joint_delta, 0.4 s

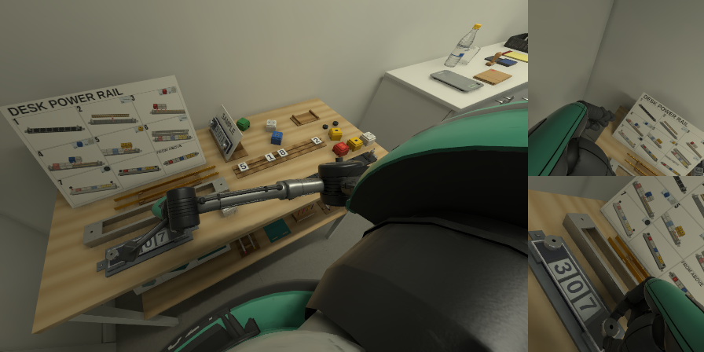R joints 40 29 -70 116 14 -79 58, 396 18 40, 1 0 -100, 95 30 1, 9, tips 13 29 125, 17 62 125, 6 45 69, -10 41 62, -21 41 55. L joints 73 112 -36 123 116 -63 81, 382 328 486, 34 -75 -57, -79 -55 25, 96, tips 15 12 123, 21 -106 124, 4 -106 125, -13 -107 122, -28 -104 102. Torso joints 336. Base. Head -34 49. Camera 83 -44 537, 51 -37 -78, -57 -82 2

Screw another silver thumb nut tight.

R500499500500500500501508t499495500i501505500m500500500r500500500l500500500 B500500500
